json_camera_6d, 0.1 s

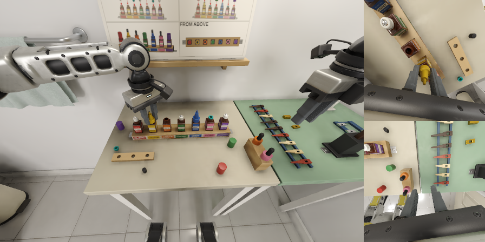R 318 -8 315, 0 70 71, 98 -15 16, 30. L -110 -8 432, 0 71 70, -69 51 -51, 24. Base. Head 0 45. Camera 388, 0 -71 -71
{"right": {"position": [0.318, -0.008, 0.315], "rotation": [-0.217, -0.695, 0.686, 0.976, -0.151, 0.156], "gripper": 0.030}, "left": {"position": [-0.110, -0.008, 0.432], "rotation": [0.724, 0.484, -0.492, -0.690, 0.511, -0.512], "gripper": 0.024}, "base": [0.000, 0.000, 0.000], "head": [-0.003, 0.785]}

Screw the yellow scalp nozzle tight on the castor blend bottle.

{"right": {"position": [0.318, -0.008, 0.315], "rotation": [-0.217, -0.695, 0.686, 0.976, -0.151, 0.156], "gripper": 0.030}, "left": {"position": [-0.110, -0.008, 0.432], "rotation": [0.556, 0.584, -0.592, -0.831, 0.393, -0.393], "gripper": 0.013}, "base": [0.000, 0.000, 0.000], "head": [-0.004, 0.785]}
